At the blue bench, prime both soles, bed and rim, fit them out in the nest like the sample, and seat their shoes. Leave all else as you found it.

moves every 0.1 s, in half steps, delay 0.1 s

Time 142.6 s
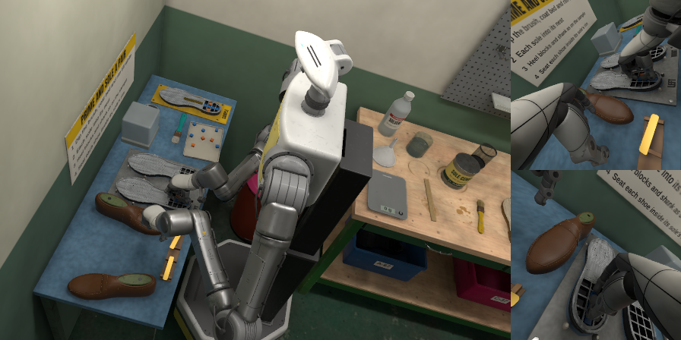C550 R508854485500600500404500529000t518539622i519563624m507547572r489546564e592812542 L494833440500600500564500423045t512491632i516407634m507453580r489457571e558790348

Rt500501500i500499500
R501498501t500499500i500501500
hold
Rt500498500i500502500
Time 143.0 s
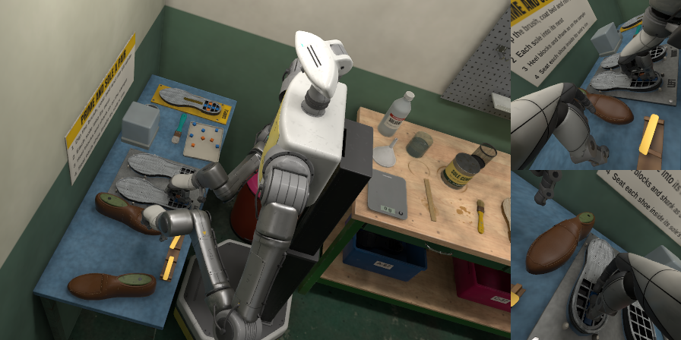C550 R508854485500600500404500529001t518539622i519563624m507547572r489546564e592812542 L494833440500600500564500423045t512491632i516407634m507453580r489457571e558790348

Rt500498500i500503500m500500502r500499503
Rt500498500m500500506r500499505
Ri500501499m500500506r500499505
R501496501m499500505r500499504
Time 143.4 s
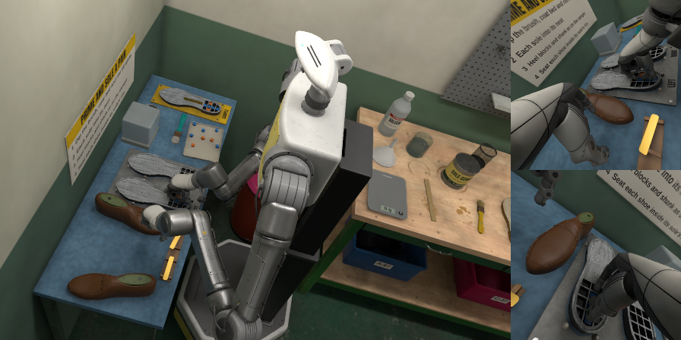C550 R508854485500600500404500529004t517537622i519566624m507547577r489544569e592812542 L494833440500600500564500423045t512491632i516407634m507453580r489457571e558790348

R503480503r500499503
R504466510m500500502e496498507
R510472543e506492536
R513484578e522486564
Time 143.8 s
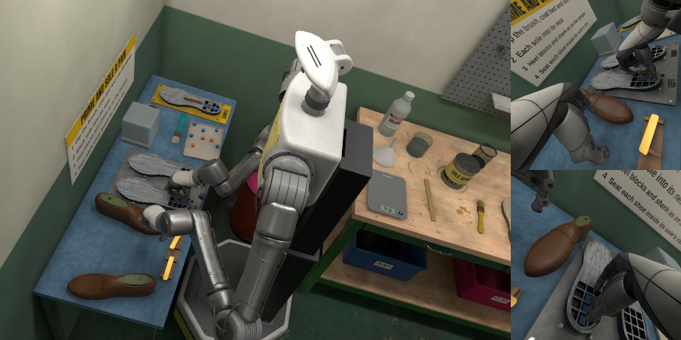C550 R509849488500600500404500529004t517537622i519566623m507547579r489543571e593811546 L494833440500600500564500423045t512491632i516407634m507453580r489457571e558790348

R515492598m500500501e533480579
R516494602e536472582
R516494602e536466582
R517494600e537462580
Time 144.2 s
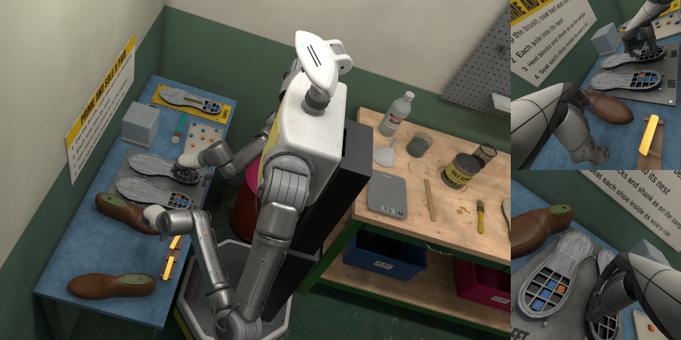C550 R512848510500600499404500529004t517537622i519566623m507547580r489543571e600805563 L494833440500600500564500423045t512491632i516407634m507453580r489457571e558790348

R517496600e536458579
R517502600e539452576
R517508600e537448572
R517512600e536444568
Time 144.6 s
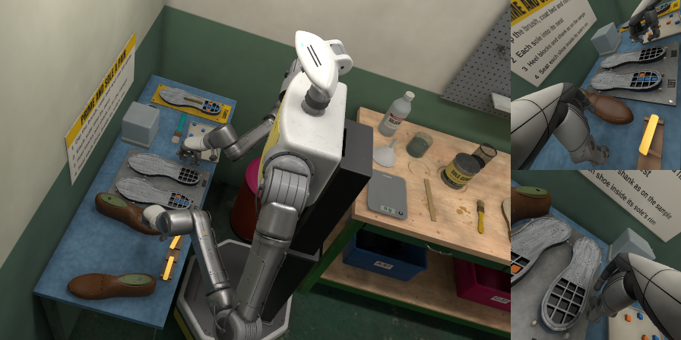C550 R516849535500600499404501529004t517537622i519566623m507547580r489543571e609795580 L494833440500600500564500423045t512491632i516407634m507453580r489457571e558790348

R517514600501498501500e535442563
R517514600e532442558
R517514600e529442552
R515512592e524446543
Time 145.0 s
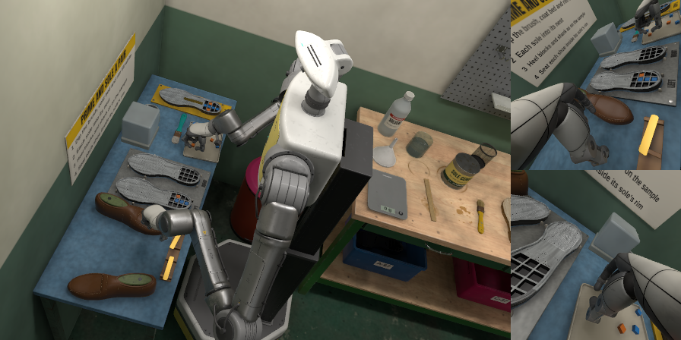C550 R519852556500600499404500528004t517537622i519566623m507547580r489543571e616782593 L494833440500600500564500423045t512491632i516407634m507453580r489457571e558790348

R509506557
hold
hold
hold
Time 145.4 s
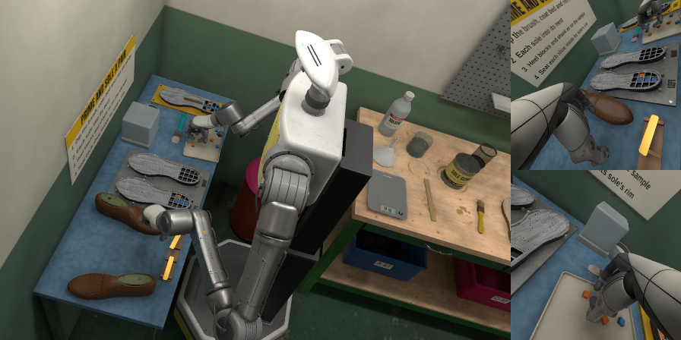C550 R520853561500600499404500528004t517537622i519566623m507547580r489543571e618778597 L494833440500600500564500423045t512491632i516407634m507453580r489457571e558790348

R501498499
hold
R501500499
hold
hold
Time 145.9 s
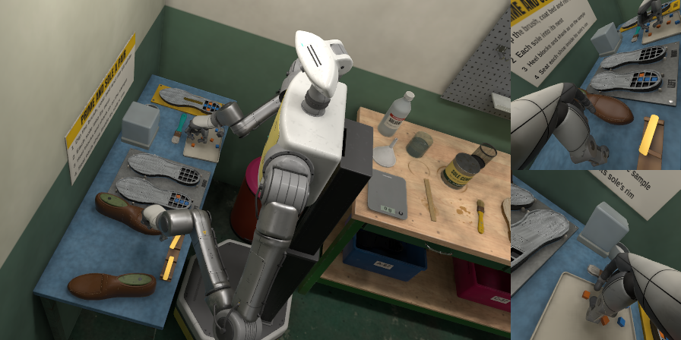C550 R520853561500600500404500529004t517537622i519566623m507547580r489543571e618778596 L494833440500600500564500423045t512491632i516407634m507453580r489457571e558790348

hold
R495510494500502500500
R486524491500504500500
R489524494
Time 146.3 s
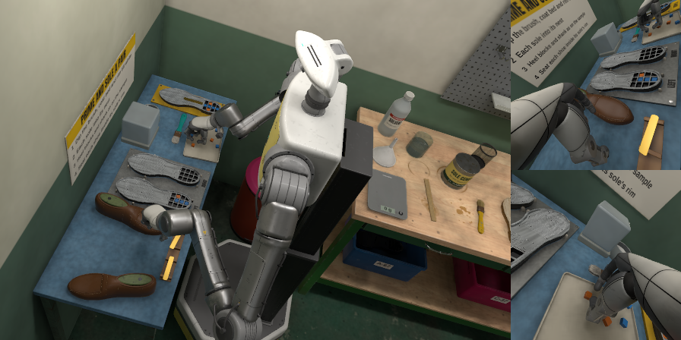C550 R518856560500600500405500530004t517537622i519566623m507547580r489543571e617781594 L494833440500600500564500423045t512491632i516407634m507453580r489457571e558790348

R497518497
hold
R504502499
hold
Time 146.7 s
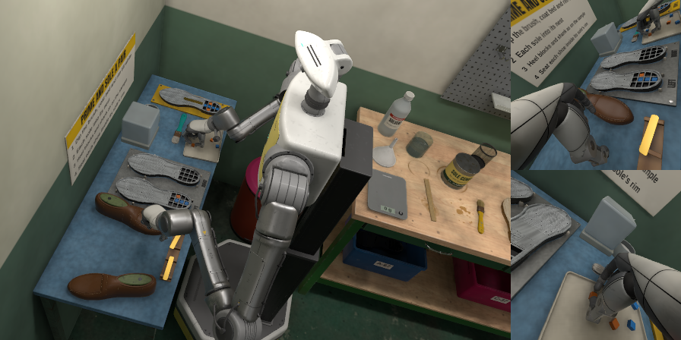C550 R518858560500600500405500530004t517537622i519566623m507547580r489543571e616782593 L494833440500600500564500423045t512491632i516407634m507453580r489457571e558790348

Rt500503500i500497500
Rt501504500i500496500
Ri500495500
Rt501504500i501495500
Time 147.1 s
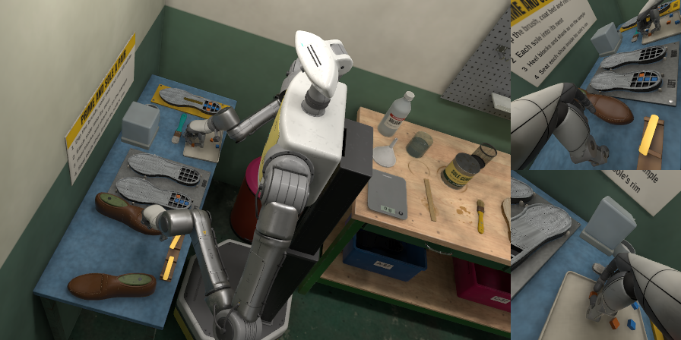C550 R518858560500600500405500530000t518539622i519563624m507547580r489543571e616782593 L494833440500600500564500423045t512491632i516407634m507453580r489457571e558790348

Rt500501500i500499500
Rt500504499i500496498m500500498r500500498
R501488499t500504498m500500496r500500497
R500466497t501505498i501495498r500500497
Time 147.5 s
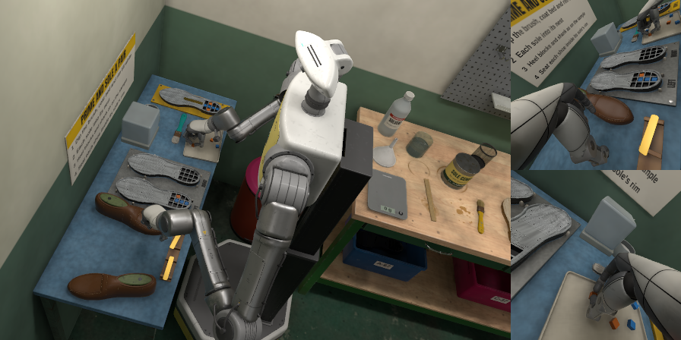C550 R518857560500600500405500530000t518539623i519563624m507547578r489543569e616782593 L494833440500600500564500423045t512491632i516407634m507453580r489457571e558790348

R498458474500500497500m500500497r500500497
R492470436500500494500m500500497r500500497e469524485
R489480406499500493500m500500497e455548463
R486484395499500493500m500500497r500501498e451558450
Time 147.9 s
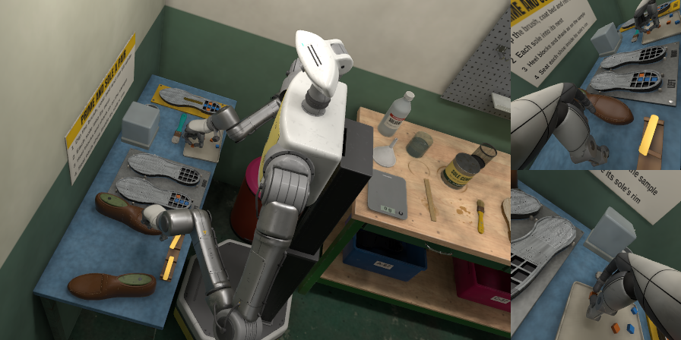C550 R516851548503600499405503530000t518540622i519563624m507547574r489543566e611786590 L494833440500600500564500423045t512491632i516407634m507453580r489457571e558790348

R487484392499500493500e447560440
R487484392499500493500e444558435
R488486393497498491500e441554429
R489490395497498491500e442550423
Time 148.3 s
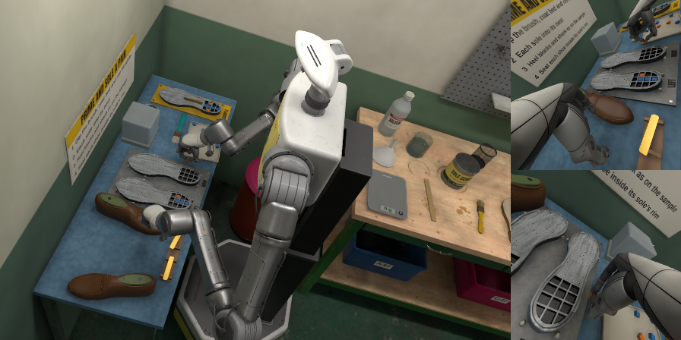C550 R513847525509600498405509530000t518540622i519563624m507547572r489544564e600799576 L494833440500600500564500423045t512491632i516407634m507453580r489457571e558790348

R488492393497500491500e442544420
R486494395497500491500
R486498395500500492500
R488500396499500493500e446528411
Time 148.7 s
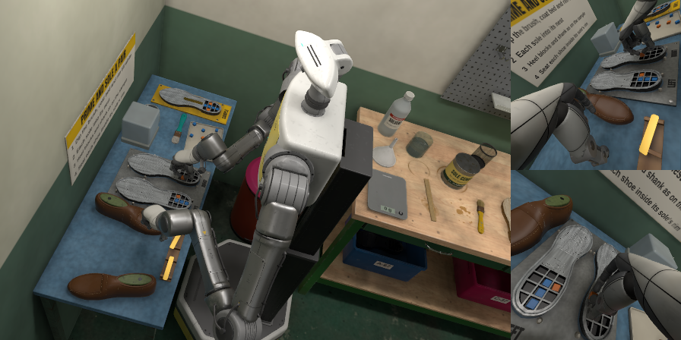C550 R510847498516599498406516530000t518540622i519563624m507547572r489544564e588808557 L494833440500600500564500423045t512491632i516407634m507453580r489457571e558790348

R488506396497498491500e450520415
R488518399497498491500e456514415
R491518423e470508435
R498508463499500499500e487502471
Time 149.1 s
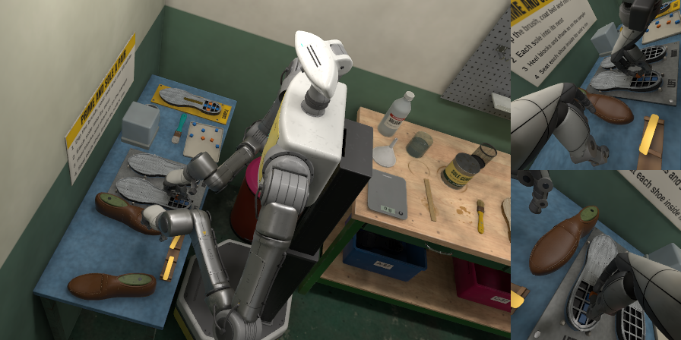C550 R507850480520598497407520529000t518540622i519563624m507547572r489544564e578811540 L494833440500600500564500423045t512491632i516407634m507453580r489457571e558790348

hold
hold
hold
hold
